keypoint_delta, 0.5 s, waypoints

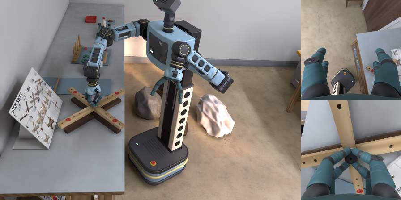R -266 1087 1341, 0 100 0, -80 0 -60, 1, tips 20 -7 131, 19 10 130, -19 10 132, -19 -11 130. L 132 760 1012, -21 88 -43, -98 -16 15, 112, tips 19 66 131, 19 -66 131, -19 -66 131, -19 66 131. Base. Camera 1196, 5 61 79, 100 -7 0

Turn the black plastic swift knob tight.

R499501500500500481503500518t499510496i500489496m500485493r500510496 L499499500501502501501501501 B500500500
